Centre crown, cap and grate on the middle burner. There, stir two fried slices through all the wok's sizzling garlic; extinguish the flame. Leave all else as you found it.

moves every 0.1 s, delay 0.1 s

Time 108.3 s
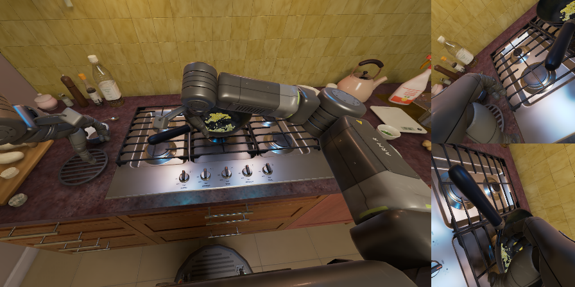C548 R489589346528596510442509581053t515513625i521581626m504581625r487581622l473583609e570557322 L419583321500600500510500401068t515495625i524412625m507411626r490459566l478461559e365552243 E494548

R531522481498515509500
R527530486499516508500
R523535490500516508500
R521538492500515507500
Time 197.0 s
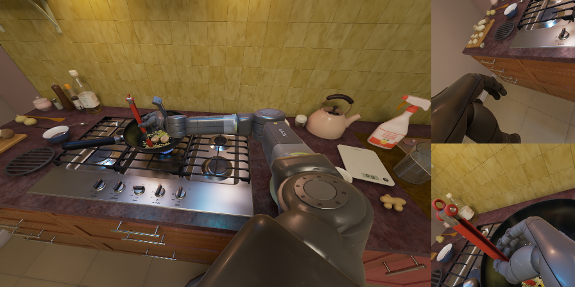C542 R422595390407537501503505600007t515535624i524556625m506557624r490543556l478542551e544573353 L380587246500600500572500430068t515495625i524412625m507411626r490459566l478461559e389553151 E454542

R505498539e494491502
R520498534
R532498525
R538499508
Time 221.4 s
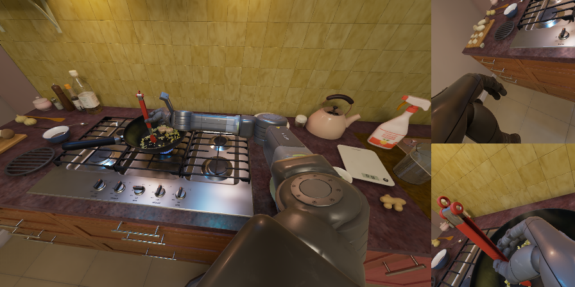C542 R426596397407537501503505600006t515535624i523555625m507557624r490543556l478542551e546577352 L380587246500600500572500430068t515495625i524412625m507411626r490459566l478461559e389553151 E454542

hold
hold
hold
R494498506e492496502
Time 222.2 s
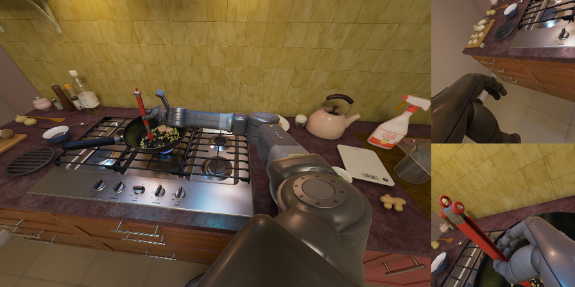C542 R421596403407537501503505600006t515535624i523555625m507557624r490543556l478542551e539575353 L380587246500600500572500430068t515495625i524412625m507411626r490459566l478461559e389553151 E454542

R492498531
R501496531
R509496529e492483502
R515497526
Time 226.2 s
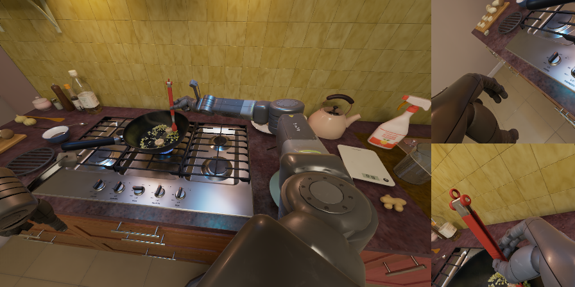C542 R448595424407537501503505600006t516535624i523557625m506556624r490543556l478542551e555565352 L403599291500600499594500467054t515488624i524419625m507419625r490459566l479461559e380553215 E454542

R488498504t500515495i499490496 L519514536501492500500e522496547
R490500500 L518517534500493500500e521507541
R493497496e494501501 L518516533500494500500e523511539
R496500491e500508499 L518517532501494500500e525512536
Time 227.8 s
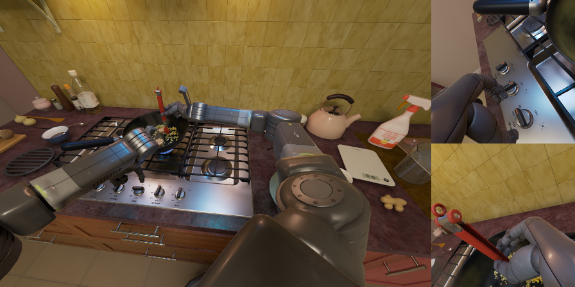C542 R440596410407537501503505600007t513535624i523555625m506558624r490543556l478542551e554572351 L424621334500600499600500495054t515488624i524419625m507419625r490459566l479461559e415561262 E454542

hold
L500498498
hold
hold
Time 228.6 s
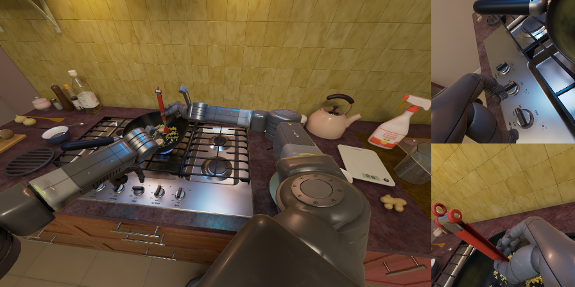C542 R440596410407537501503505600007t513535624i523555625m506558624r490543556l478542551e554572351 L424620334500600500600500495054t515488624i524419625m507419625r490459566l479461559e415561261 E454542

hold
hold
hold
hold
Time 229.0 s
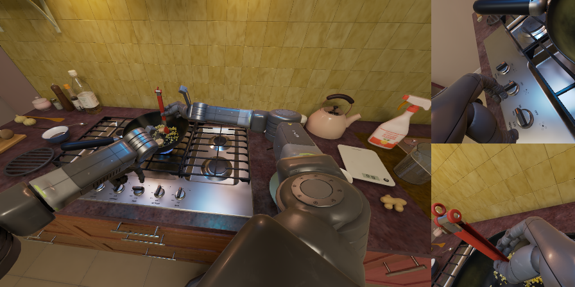C542 R440596410407537501503505600006t514535624i523555625m506557624r490543556l478542551e554572351 L424620334500600500600500495054t515488624i524419625m507419625r490459566l479461559e415561261 E454542

hold
Rt506516495
hold
hold
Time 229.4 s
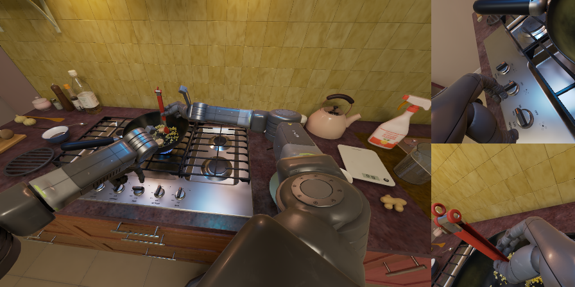C542 R440596410407537501503505600007t514535624i523555625m506557624r490543556l478542551e554572351 L424620334500600500600500495054t515488624i524419625m507419625r490459566l479461559e415561261 E454542

R500495498 L500503498
R500491498 L500508498
R500487498 L500513499e505515502
R501484498 L500516499e505521500
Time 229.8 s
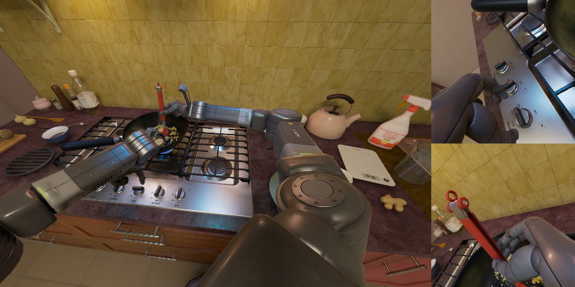C542 R440594410407537501503505600006t517534624i524556625m506556624r490543556l478542551e554572351 L424623334500600500600500495054t515488624i524419625m507419625r490459566l479461559e415562261 E454542

R502480496 L500518499
R503477494t502516494m500495497 L500517499
R504475490 L501515498
R505473488e508487500 L501512498
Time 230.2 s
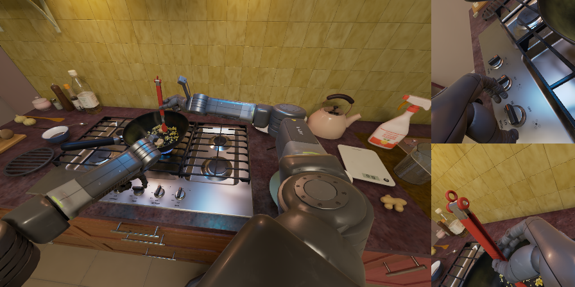C542 R441586409407537501503505600006t517535624i524556625m507556624r490543556l478542551e556568351 L424631334500600499600500495054t515488624i524419625m507419625r490459566l479461559e417570261 E454542

R506471487e510486499 L500507499
R507470487e510487499 L500504499t500497500i500503500m500503500e503507499
R507472487 L500502498t500495500i500505500m500505500
R506475488 Lt500495500i500505500m500505500
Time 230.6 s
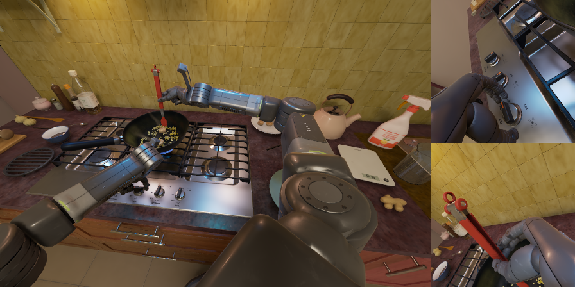C542 R444574404407537501504505600006t516535624i524556625m507556624r490543556l478542551e560563351 L425634334500600499600500494051t515486624i524421625m507421625r490459566l479461559e417572261 E454542

R504480490 Lt500495500i500505500m500505500
R503486492 Lt500496500i500505500m500505500
R501491495t501516495 Lt500496500i500505500m500505500
Lt500496500i500500499m500505500
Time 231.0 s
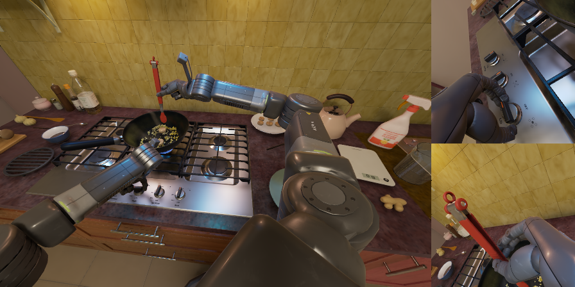C542 R446567401407537501503505600006t516535624i524556625m507556624r490543556l478542551e563560350 L424635334500600499600500495039t515480625i524426626m507427625r490459566l479461559e417573261 E454542

Lt500496500i500499500m500501500
Lt500496500
Lt500489498i499507500m500507498r500500499l500500499
L500499499501502500500t502477493i499514497m499514495r500500497l500500497
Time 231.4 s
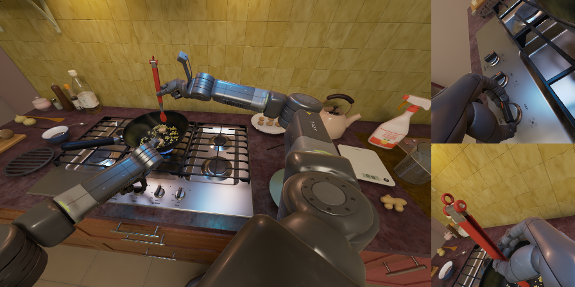C542 R446567401407537501503505600006t516535624i524556625m507556624r490543556l478542551e563560350 L424634334500600499600500495036t515477625i524425626m507428626r490459566l479461559e417573261 E454542

L500499499501509500500t502472491i498516496m499517494
L500499498500517500500t503472490i498516496r500500497e488503492
L500498499500527500500t503469488i498518495r500500497l501499498e480506484
L499498499500535500500t503473491i498517496m500504499l501499498e475511478
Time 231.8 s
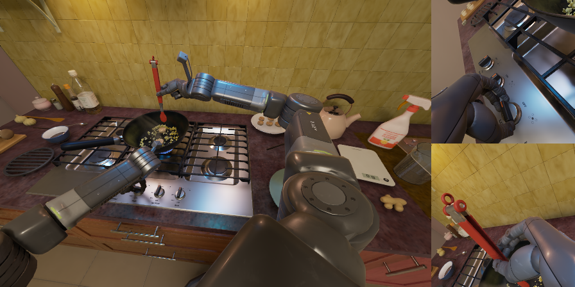C542 R446567401407537501503505600006t516535624i524556625m507556624r490543556l478542551e562560350 L424635334500600500597500477027t515474624i524427625m505438623r490460563l479460556e414574259 E454542

L499498499501539500500i498518495m501502499r500500497l500499498
L499498499501540500500t504470488i497520494m501504498r500500497l500500498
L499498500500540500500t505466486i497522494m500507497l500500498
L500498500500540500500t505465484i496522493m500508497r500499497l500499498
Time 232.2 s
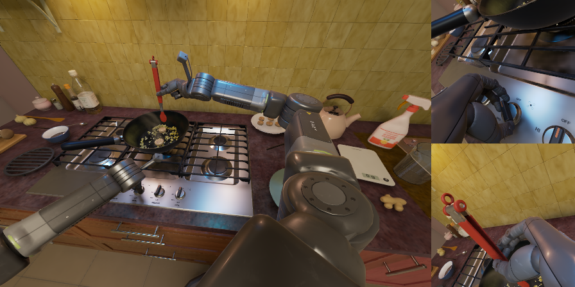C542 R446567401407537501503505600006t516535624i524556625m507556624r490543556l478542551e563560350 L424635334500600500569500428026t514473624i525427625m506438623r490460559l479460554e403576249 E454542

L500498500500540500500l500499498e482493481
L500498500500540499500t505465485i496523493
L501498500501540499500t505466485r499499499e488490488
L501498500501539499500
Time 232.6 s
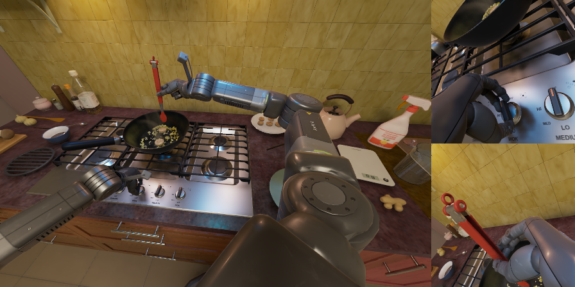C542 R446567401407537501503505600006t516535624i524556625m507556624r490543556l478542551e563560350 L424635334500600499518499402025t515473624i525427625m505438623r490459557l478459551e395574240 E454542

L502498501501531499500
L502498501500523499500
L503498501500513500500i497520494m500510495r500499499
L504497501501505500500
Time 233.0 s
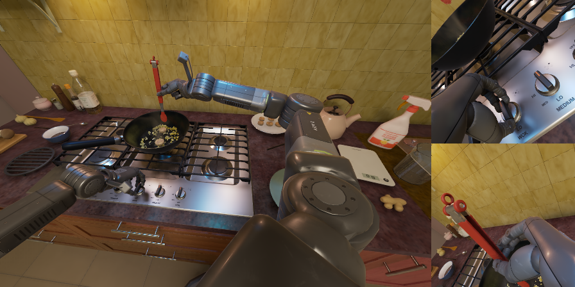C542 R446567402407537501503505600006t516535624i524556625m507556624r490543556l478542551e563560350 L424635334500600500477499403023t518472623i524431625m505439622r490458557l478459551e393571238 E454542

hold
hold
hold
hold
hold
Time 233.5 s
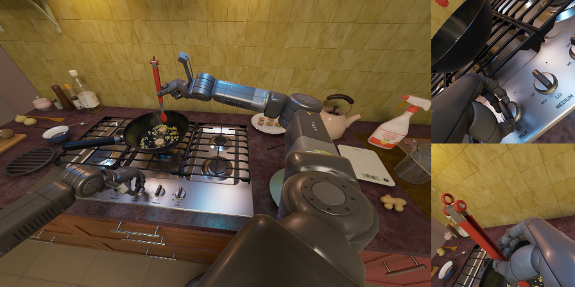C542 R446567401407537501503505600006t516535624i524556625m507556624r490543556l478542551e564560350 L424635334499600500476500403021t518472623i524432624m504440622r490457556l478459551e393571238 E454542

L501499499500500500500
hold
hold
hold
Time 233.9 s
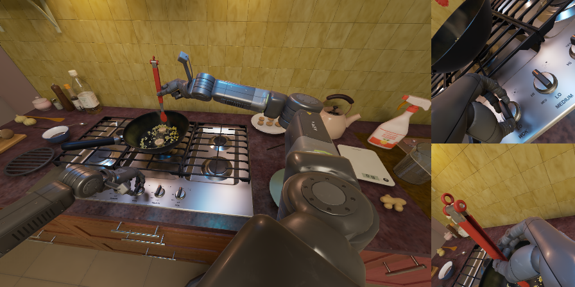C542 R446567401407537501503505600006t516535624i524556625m507556624r490543556l478542551e563560350 L424635333499600500476500403021t518472623i524432624m504440622r490457556l478459551e392571238 E454542

hold
L500499499
hold
hold
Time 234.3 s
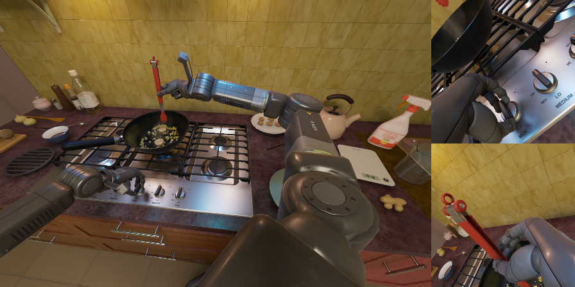C542 R446567401407537501503505600006t516535624i524556625m507556624r490543556l478542551e563560350 L423635333499600500476500403021t518471623i524431624m504440622r490457556l478459551e392571237 E454542

L500499499
hold
hold
hold
hold
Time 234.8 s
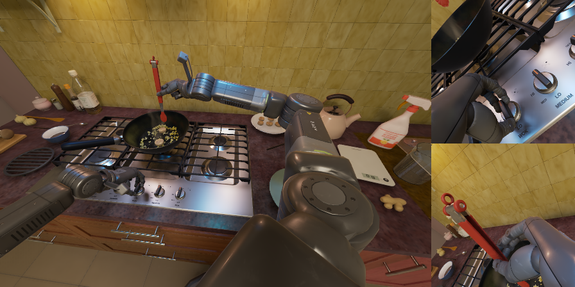C542 R446567401407537501503505600006t516535624i524556625m507556624r490543556l478542551e563560350 L423635333500600500476500403021t518471623i524431624m504439622r490457556l478459551e392571237 E454542

R510498498 Lt500477492i498512497m501506498
R520497497 Lt500493498i499503499m500502499
R533496496 Lt500501500i500499500m500499500
R542495495 Lt500501500i500499500m500499500
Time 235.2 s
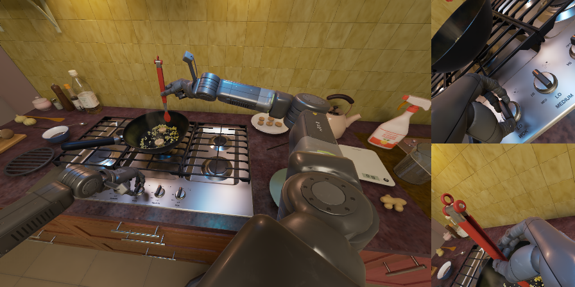C542 R450567401407537501504505600006t516535624i524556625m507556624r490543556l478542551e567559349 L424635333500600500476500403022t518472623i525431624m504439622r490457556l478459551e392571237 E454542

R549495495 L500499498t500501500i500499500m500498500
R552495494 Lt500501500i499498500m500497500
R551497493500499498500t501516494m499495498 Lt499508500i499493500m500492501r500501502l500501502
R548499493501499495500 Lt498514501i499485501m501482503r500501504
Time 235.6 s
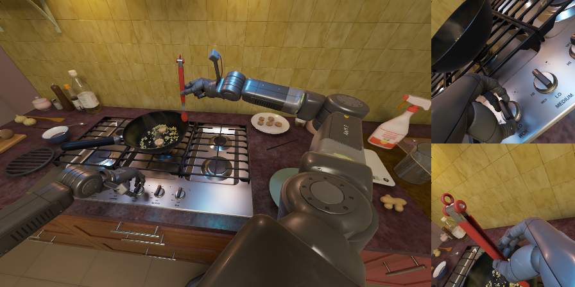C542 R473565399407538501504505600006t516535624i524556625m507556624r490543556l478542551e583556340 L423635333499600500476500403027t519474623i525428624m504437622r490457556l478459551e392571237 E454542

R543503492501498491500 L502498501t497516501i499478500m503473503r500501503l500502505
R539507491501498488500 L504496503i498477499m504472502r500501506l500501503
R535510491502498485500 L505494503500501499500i499492499m504481500
R533512490502497482500 L501491500i500504500m501500500r500501505l501500502
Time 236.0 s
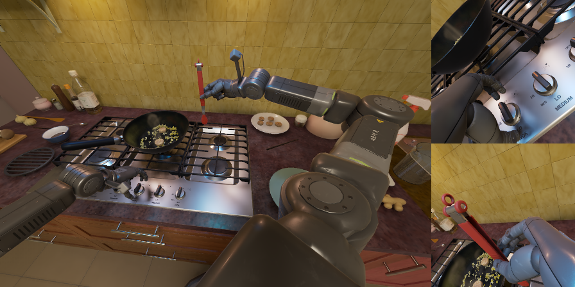C542 R489567397412548500502504600006t515535624i524556625m506557624r490543556l478542551e596552329 L424634334500600500476500403066t516490624i524407625m506412625r490459561l478461555e392571238 E454542

R532513489502497481500e512497485 L500485498i501509501m499508501r500500502
R531512488502497481500e512499485 L498479496501499500500i500508501r500500502
R531512489502497481500 L495474493500498500500l500500502
R532513489502497481500 L491471488500496500500
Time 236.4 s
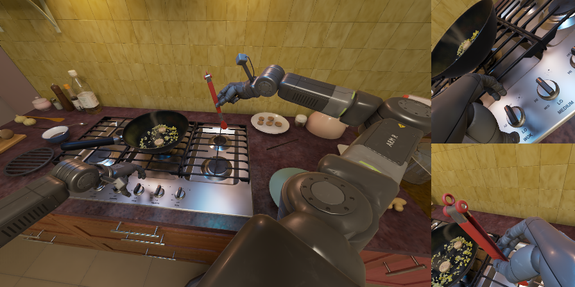C542 R504574393428569499499500600006t515535624i524556625m506557624r490543556l478542551e602550322 L424629334500600500476500403064t515492624i524412625m507413625r490460565l479461557e391568237 E454542

R532513490503497482500 L486470480500493500500i500501500
R531513490503497482500 L479468473500491500500
R531514489502498481500 L475467468500489500500l501500501e483478469
R530513489502498481500 L474468466500488500500
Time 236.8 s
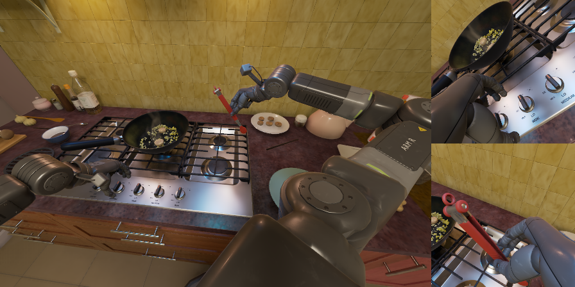C542 R520582389453588499494497600006t515535624i524556625m506557624r490543556l478542551e606548315 L416614325500600500487500401062t515492624i524415625m506414626r490460566l478461559e385562229 E454542

R531514490502497481500 L474470467500489500500
R531514490502497482500 L477472470500490500500
R531515490502498481500 L482478476499492500500
R531515490502498481500 L487484483499494500500
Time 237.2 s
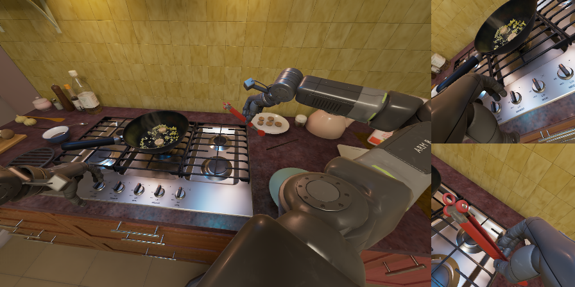C542 R533588385475597501490497599006t515535624i524556625m506557624r490543556l478542551e609544310 L407603313500600501501501400062t515492624i524415625m506414626r490460566l479461560e379554215 E454542

R531515490502497482500 L492492492
R530515490502497482500
R530515490502497481500e503494490 L499500499
R530516490502497481500
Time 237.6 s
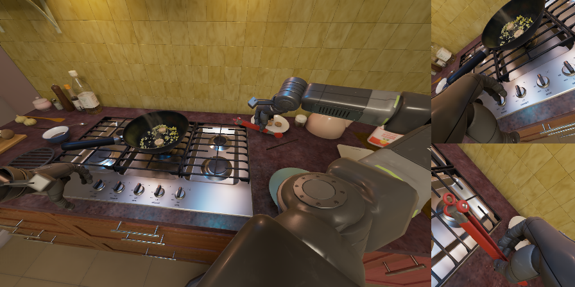C542 R549596381506600504484497599006t515535624i524556625m506557624r490543556l478542551e610540305 L404599309500600500507500400062t515492624i524415625m506414626r490460566l479461560e378552210 E454542

R529515490503498482500
R530516489502498482500
R529518490502498485500
R528521492501498488500
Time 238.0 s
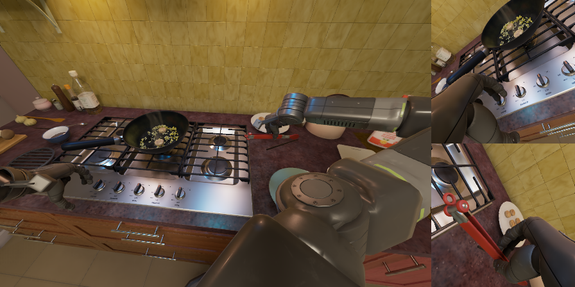C542 R564604377531595508480499598006t515535624i524556625m506557624r490543556l478542551e611537300 L404599309500600500507500400062t515492624i524415625m506414626r490460566l479461560e378552210 E454542

R527525494501499491500
R525528495501499494500i499493498m499493497
R524530496
R523530496
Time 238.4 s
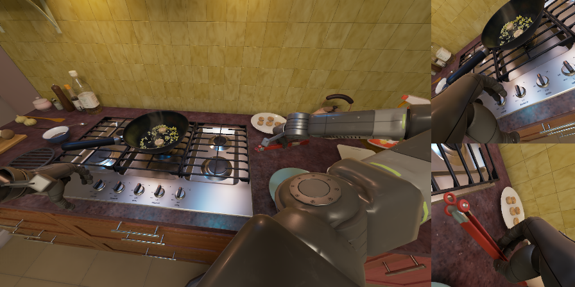C542 R576615375542590510478500598006t515535624i524556625m506557625r490543556l478542551e612535298 L404600309500600500507500400062t515492624i524415625m506414626r490460566l479461560e378552210 E454542

R521529497
R518527497e502510500
R513522498e502511501
R509518498
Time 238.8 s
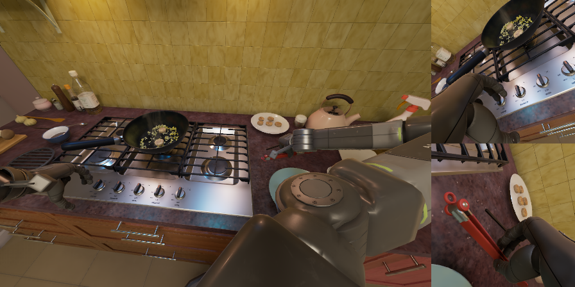C542 R585628374542590510478500598006t515535624i524556625m505557625r490543556l478542551e612537297 L404599309500600500507500400062t515492624i524415625m506414626r490460566l479461560e378552210 E454542

R504514499
R501511499i498492497
R499509500
R499508500
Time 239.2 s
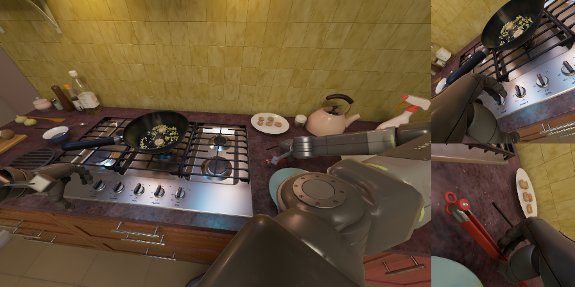C542 R587634374542590510478499598006t515535624i524556625m505557625r490543556l478542551e613541299 L404600309499600500507500400062t515492624i524415625m506414626r490460566l479461560e378552210 E454542

R499506500
R499504499
hold
hold
